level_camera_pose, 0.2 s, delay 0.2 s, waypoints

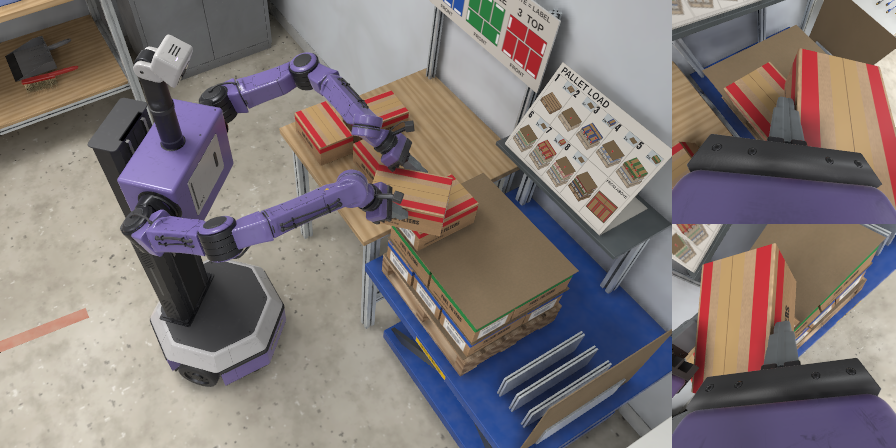R 155 1318 1013, 65 74 18, -6 28 -96, 0. L 219 1317 1159, 74 61 -28, -32 -4 -95, 0. Base. Camera 1705, -1 80 60, 100 2 0
R539830503565574518494528404000 L555829540574561472468496405000 B500500500

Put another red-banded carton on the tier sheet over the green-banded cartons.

R539829505565573520496529405000 L554829538574561471467496406000 B500500493
